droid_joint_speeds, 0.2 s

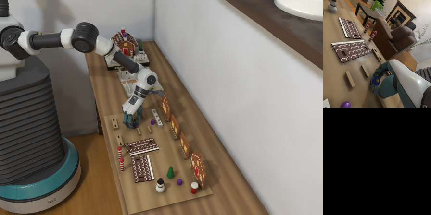R joints -49 132 70 130 -78 158, 376 -624 26, 0 0 -100, -98 -18 0, 21, tips 15 28 125, 24 65 125, 6 65 126, -9 40 60, -21 40 54. Torso joints 185. Base. Camera -204 -1558 955, 49 63 -60, 80 -60 3

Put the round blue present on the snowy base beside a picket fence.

[0.02, -0.01, 0.01, -0.01, -0.01, 0.00, 0.94, 0.001, 0.006, -0.001, -0.002, -0.005, -0.001, 0.000, 0.000, 0.000, 0.000, 0.002, -0.007, -0.002, 0.001, -0.006, 0.000, 0.000, 0.000, 0.00]
